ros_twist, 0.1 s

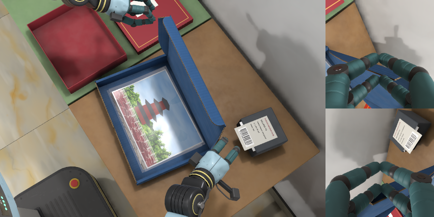R 621 -182 271, 82 25 -52, -49 -15 -86, 0, tips 18 -6 130, 19 7 130, -19 9 131, -19 -4 130. L 653 256 271, 75 -41 -51, 45 -24 86, 0, tips 18 5 130, 19 -8 130, -19 -7 131, -19 6 130. Base. Camera 364 -253 1221, 17 25 -95, 84 -54 1

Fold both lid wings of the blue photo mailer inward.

right_twist: {linear: {x: -0.008, y: -0.007, z: 0.003}, angular: {x: 0.00, y: 0.01, z: -0.24}}
right_gripper: {position: 0.000}
right_thumb: {thumb_x: 0.000, thumb_y: 0.000, thumb_z: 0.000}
right_index: {index_x: 0.000, index_y: 0.000, index_z: 0.000}
right_middle: {middle_x: 0.000, middle_y: 0.000, middle_z: 0.000}
right_ring: {ring_x: 0.000, ring_y: 0.000, ring_z: 0.000}
left_twist: {linear: {x: 0.077, y: -0.031, z: -0.001}, angular: {x: 0.00, y: 0.00, z: 0.00}}
left_gripper: {position: 0.000}
left_thumb: {thumb_x: 0.000, thumb_y: 0.000, thumb_z: 0.000}
left_index: {index_x: 0.000, index_y: 0.000, index_z: 0.000}
left_middle: {middle_x: 0.000, middle_y: 0.000, middle_z: 0.000}
left_ring: {ring_x: 0.000, ring_y: 0.000, ring_z: 0.000}
cmd_vel: {linear: {x: 0.000, y: 0.000}, angular: {z: 0.00}}
